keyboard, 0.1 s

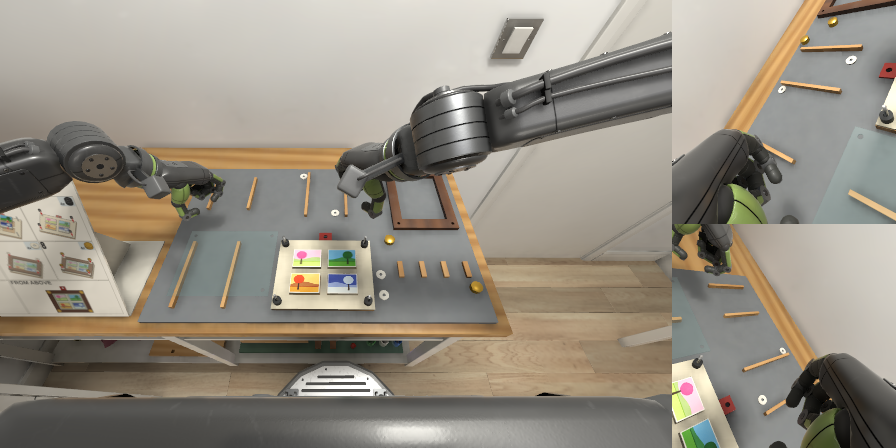R 38 344 301, -2 100 2, -54 -3 84, 20, tips 17 22 106, 17 70 108, 6 44 74, -10 41 66, -21 39 59. L -280 432 355, -4 100 -6, -53 -8 -84, 18, tips 17 -23 107, 17 -70 108, 6 -43 74, -10 -40 66, -21 -39 59. Base. Head 0 54. Camera 569, 0 81 59, 100 0 0

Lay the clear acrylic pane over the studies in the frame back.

R> a20 f10 s6 thumb -1 -3 0 L> f21 w1 k1 e2 x1 index 0 2 0
